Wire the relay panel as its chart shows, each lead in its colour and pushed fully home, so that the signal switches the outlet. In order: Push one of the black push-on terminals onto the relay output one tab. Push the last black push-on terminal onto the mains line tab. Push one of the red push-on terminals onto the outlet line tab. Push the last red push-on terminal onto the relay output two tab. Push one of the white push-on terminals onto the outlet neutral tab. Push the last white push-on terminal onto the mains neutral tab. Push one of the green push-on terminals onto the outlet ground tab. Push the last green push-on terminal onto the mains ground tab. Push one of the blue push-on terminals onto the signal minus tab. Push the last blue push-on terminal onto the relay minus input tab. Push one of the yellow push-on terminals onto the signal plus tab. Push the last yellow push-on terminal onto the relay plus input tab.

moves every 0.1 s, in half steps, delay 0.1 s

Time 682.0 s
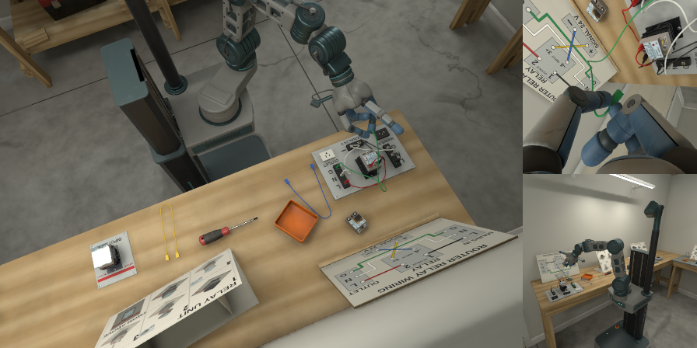C568 R560719369545570444578500563000t500491657i477500598m500510656r373500635e477662453

B519500500
hold
hold
hold
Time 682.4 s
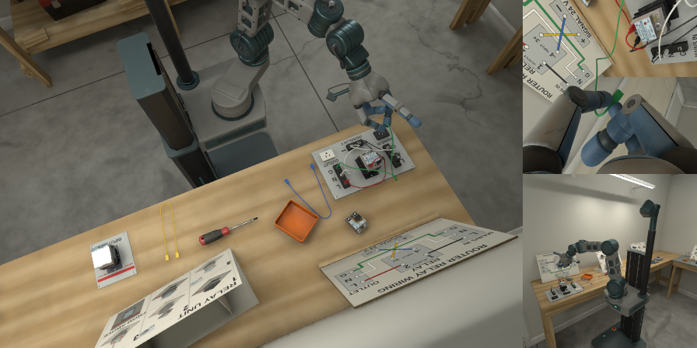C568 R569719372545570444578500563000t500491657i477500598m500510656r373500635e486662456

hold
hold
hold
hold
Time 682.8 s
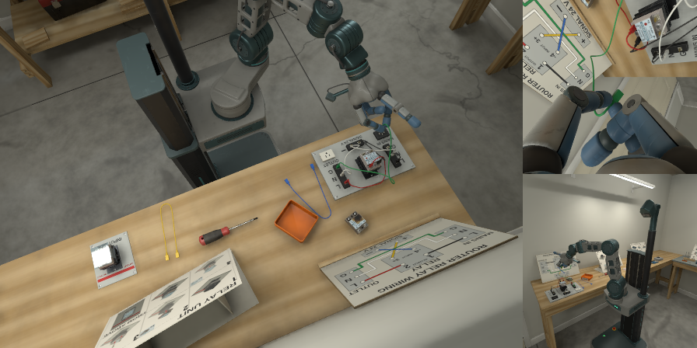C568 R568719372546570444578500563000t500491657i477500598m500510656r373500635e486662456

hold
R507500489
R516502475499500498500
R530504451498500497500
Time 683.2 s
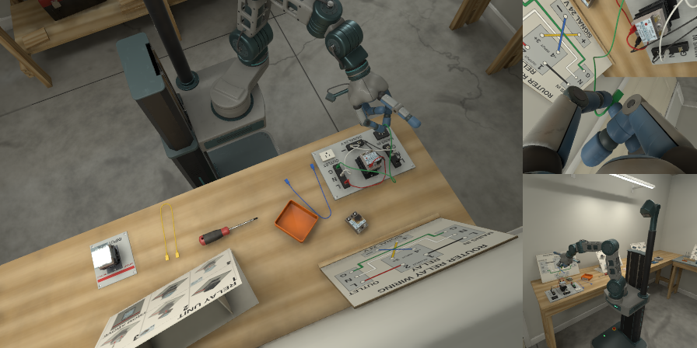C568 R568719372546569444578500563000t500491657i477500598m500510656r373500635e486663456

R541508436496500498500
R549518430495502497500
R555530434495504497500
R558542444496508495500
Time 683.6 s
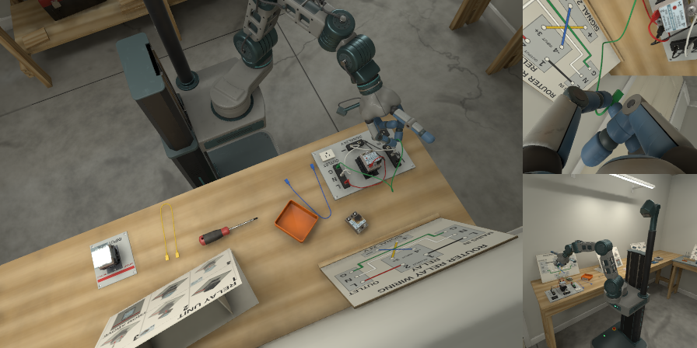C568 R576721360546568442578500563000t500491657i477500598m500510656r373500635e496665447

R560554457496510495500
R558562477495512497500
R552564497493514495500
R545562515493516495500
